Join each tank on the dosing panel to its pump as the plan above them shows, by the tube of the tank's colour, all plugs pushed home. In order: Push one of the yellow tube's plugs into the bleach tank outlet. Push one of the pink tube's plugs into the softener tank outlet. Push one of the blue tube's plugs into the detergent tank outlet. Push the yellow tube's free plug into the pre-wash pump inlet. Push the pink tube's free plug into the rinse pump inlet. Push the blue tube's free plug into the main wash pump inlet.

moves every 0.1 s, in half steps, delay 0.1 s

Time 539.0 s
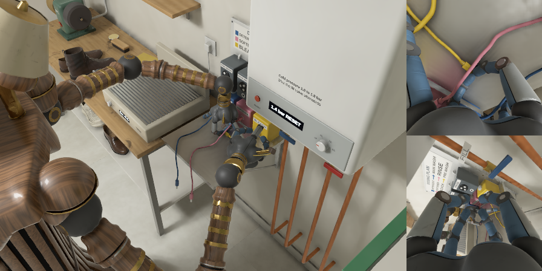C544 R540749502542524588462592493036t500473679i527500679m500528679r472500679e478785356 L513814574500600500424500435001t500510663i644500659m500490662r360500663e410727590

Li495500504m500507495
Lt500495496i495500504r501500500
Lt500494496i495500504m500508494r503500502
Li495500504m500509493r505500504
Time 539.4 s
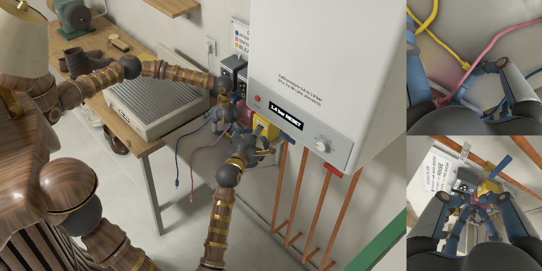C544 R540749502542524588462592493036t500473679i527500679m500528679r472500679e478785356 L513814574500600500424500435001t500510663i641500661m500490663r359500662e410727590

hold
Lt500493495i495500504m500511492r504500503
hold
Lt500492494i495500504m500512491r502500501
Lt500491493m500513490r502500501
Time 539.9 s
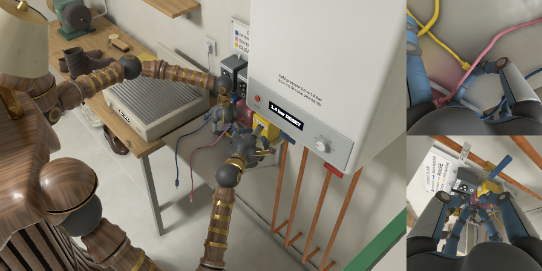C544 R540749502542524588462592493036t500473679i527500679m500528679r472500679e478785356 L513814574500600499424500435000t500510663i638499664m500490663r366500667e410727590

hold
L496498500i494501504m500515488r501500501
L491482500t500490492r501500501
L484464500m500516487r502500501
L472450499t500489491i495500503m500517486r502500502
L462444501i495500503r503500502
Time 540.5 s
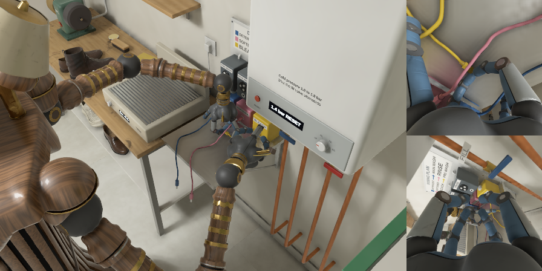C544 R540749502542524588462592493036t500473679i527500679m500528679r472500679e478785356 L511810574500600500424500435000t500510663i635500666m500490663r367500668e409725592

L452438504500502500500t500488490i493500504m500518485r505500503
L446434505i494500504m500519484r504500502
L446434502t500487489r504500502
L451436497498498501500m500520483r501500501
